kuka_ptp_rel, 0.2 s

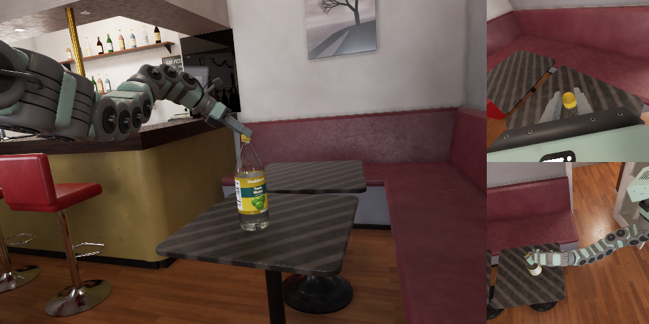R joints 29 23 -14 12 -52 -28 48, 833 -349 1063, 32 -70 -64, -91 -42 1, 30. Torso joints 287. Base. Camera -244 -409 1173, 98 7 -19, 5 -99 -10

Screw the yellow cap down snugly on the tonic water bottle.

PTP_REL {A1 -4.80, A2 2.88, A3 3.15, A4 -4.05, A5 1.22, A6 -0.18, A7 13.33}
GRIP(0.0)
